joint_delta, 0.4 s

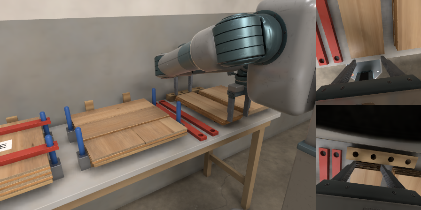R joints 79 14 -91 57 -97 82 -137, 753 -112 59, -1 0 -100, 0 -100 0, 95. L joints 71 -3 -99 119 -110 93 123, 319 -112 59, 0 0 -100, 0 -100 0, 96. Torso joints 680. Base. Camera -298 681 524, 80 -46 -39, -51 -86 -2

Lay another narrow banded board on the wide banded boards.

R494514496536494494524500 L498509496485493490478500 B500500500
